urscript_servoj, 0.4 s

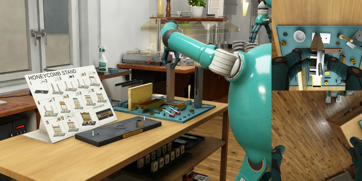R joints 148 84 -105 92 -55 109 126, 399 -324 376, 0 -1 -100, 0 100 -1, 126, tips 0 -75 146, 12 74 147, -12 74 147. L joints 112 45 -77 56 -78 100 -117, 595 172 225, 0 -1 -100, -89 -46 0, 18, tips 0 17 144, 12 -18 146, -12 -18 146. Torso joints 469. Base. Camera -1186 1211 480, 89 -41 -19, -41 -91 0
servoj([2.5867, 1.4688, -1.8304, 1.5980, -0.9668, 1.8993, 2.2057]) # right
rq_move(0) # right
set_thumb([0.000, -0.075, 0.146]) # right
set_index([0.012, 0.074, 0.147]) # right
set_middle([-0.012, 0.074, 0.147]) # right
servoj([1.9530, 0.7903, -1.3427, 0.9740, -1.3555, 1.7501, -2.0403]) # left
rq_move(219) # left
set_thumb([0.000, 0.017, 0.144]) # left
set_index([0.012, -0.018, 0.146]) # left
set_middle([-0.012, -0.018, 0.146]) # left
set_torso([0.469])
set_base([0.000, 0.000, 0.0000])

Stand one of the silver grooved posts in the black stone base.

servoj([2.5872, 1.4714, -1.8305, 1.6016, -0.9664, 1.8991, 2.2071]) # right
servoj([1.9655, 0.8000, -1.3377, 0.9797, -1.3494, 1.7666, -2.0378]) # left
rq_move(249) # left
set_thumb([0.000, -0.006, 0.132]) # left
set_index([0.012, 0.001, 0.139]) # left
set_middle([-0.012, 0.001, 0.138]) # left
set_base([0.000, 0.000, -0.0001])
